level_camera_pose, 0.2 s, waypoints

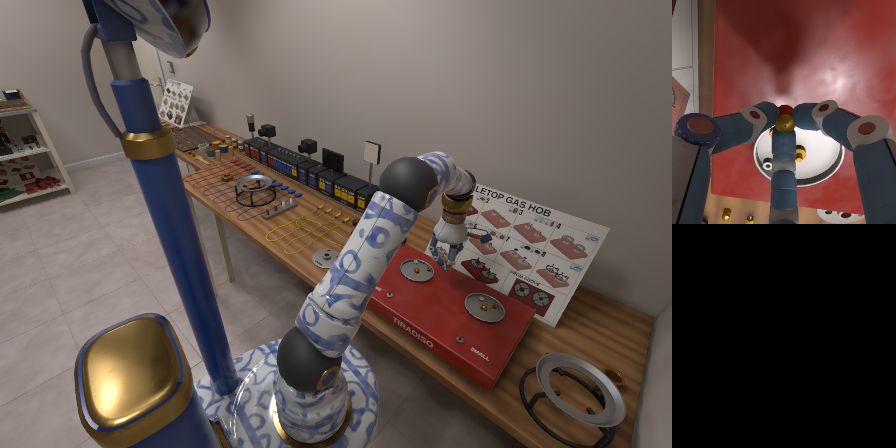R 325 612 718, 5 100 -2, -89 3 -46, 9, tips 0 -12 146, 11 9 146, -10 5 146. Base. Camera 731, 1 56 83, 100 -1 0
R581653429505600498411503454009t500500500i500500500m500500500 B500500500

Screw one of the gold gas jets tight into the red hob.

R591653417503600498414502450000t500513493i486487490m514493492
